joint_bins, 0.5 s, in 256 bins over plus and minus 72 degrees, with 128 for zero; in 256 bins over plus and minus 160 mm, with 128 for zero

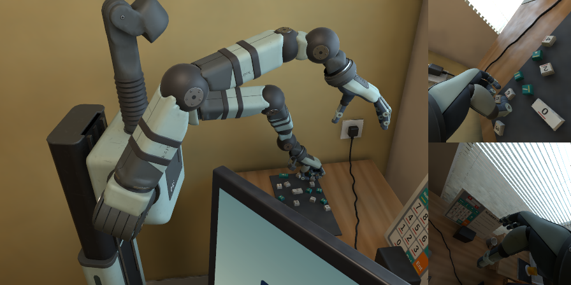R joints 156 -15 32 60 38 -54 -4, 562 15 565, 0 0 -100, 100 0 0, 81, tips 13 -10 103, 18 89 104, 3 90 105, -11 90 102. L joints 93 16 -35 79 -34 26 3, 511 459 31, 1 0 -100, -98 -21 -1, 11, tips 14 -23 91, 14 -56 92, 6 -37 62, -8 -34 55. Torso joints 736. Base. Camera 402 -822 1065, -16 81 -56, 99 16 -6

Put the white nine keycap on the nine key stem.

128 128 128 128 128 128 128 255 128 128 128 128 128 128 128 128 128 128 128 128 122 129 131 121 131 128 130 33 128 127 128 128 129 128 128 128 128 128 128 128 128 128 128 128
